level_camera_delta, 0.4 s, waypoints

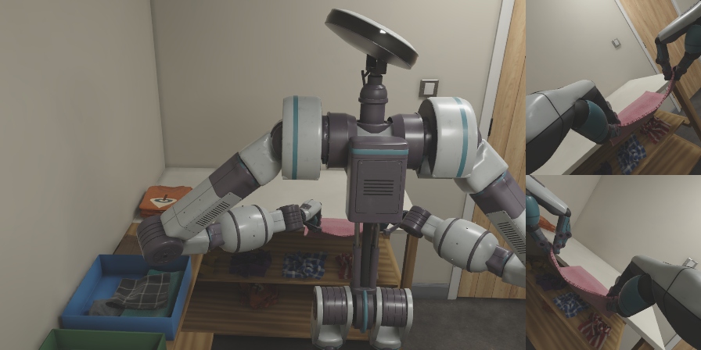R 415 921 1594, -17 86 48, -28 -51 81, 0, tips 22 47 154, 30 64 156, 5 59 153. L 195 920 1602, 21 86 46, -36 50 -78, 0, tips 22 -45 154, 30 -62 155, 8 -64 156. Base. Camera 1815, 0 41 91, 100 0 0

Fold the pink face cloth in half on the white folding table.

R499514481493500497500t504538483i497474488m502492495 L499513480493500504500t504464484i498523489m499513493 B500500500
